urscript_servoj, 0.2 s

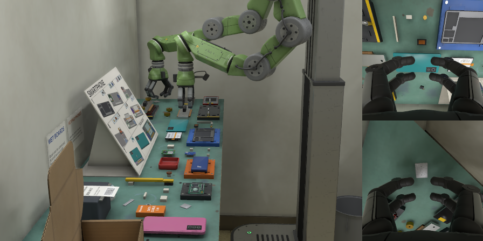R joints 20 22 45 13 150 97 -88, 573 -381 24, -1 0 -100, -79 -62 1, 29, tips 18 -23 131, 18 22 130, -18 22 130, -18 -22 130. L joints -24 -22 53 78 55 -141 -11, 406 52 86, 0 0 -100, 0 100 0, 28, tips 18 22 130, 18 -22 131, -18 -22 131, -18 22 131. Torso joints 766. Base. Camera 247 1927 564, 9 -96 -27, -100 -9 -2
servoj([0.3555, 0.3769, 0.7939, 0.2325, 2.6261, 1.6902, -1.5358]) # right
rq_move(196) # right
set_thumb([0.018, -0.023, 0.131]) # right
set_index([0.018, 0.022, 0.130]) # right
set_middle([-0.018, 0.022, 0.130]) # right
set_ring([-0.018, -0.022, 0.130]) # right
servoj([-0.4196, -0.3813, 0.9225, 1.3695, 0.9566, -2.4584, -0.2000]) # left
rq_move(198) # left
set_thumb([0.018, 0.022, 0.130]) # left
set_index([0.018, -0.022, 0.131]) # left
set_middle([-0.018, -0.022, 0.131]) # left
set_ring([-0.018, 0.022, 0.131]) # left
set_torso([0.766])
set_base([0.000, 0.000, 0.0000])

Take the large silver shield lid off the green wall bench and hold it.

servoj([0.3542, 0.3695, 0.7865, 0.2401, 2.6344, 1.6696, -1.5467]) # right
set_thumb([0.018, -0.022, 0.131]) # right
set_index([0.018, 0.023, 0.130]) # right
set_middle([-0.018, 0.023, 0.130]) # right
set_ring([-0.018, -0.023, 0.130]) # right
servoj([-0.4175, -0.3813, 0.9229, 1.3691, 0.9577, -2.4581, -0.1988]) # left
set_index([0.018, -0.023, 0.131]) # left
set_middle([-0.018, -0.023, 0.131]) # left
set_ring([-0.018, 0.021, 0.131]) # left
set_base([0.000, 0.000, 0.0001])
